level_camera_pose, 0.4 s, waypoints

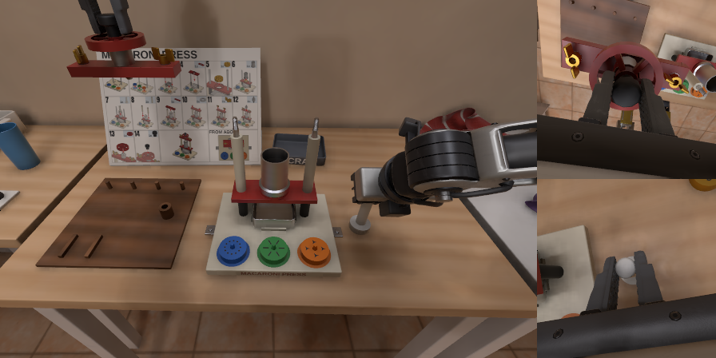R 191 338 344, 1 82 57, 100 0 -2, 18. L -227 63 423, 0 100 0, 100 0 -2, 28. Base. Head 0 40. Camera 1205, 0 64 76, 100 0 0
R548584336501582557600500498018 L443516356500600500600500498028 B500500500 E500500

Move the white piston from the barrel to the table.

R548584336501582557600500498043 L443515356500600500600500499018 E501500
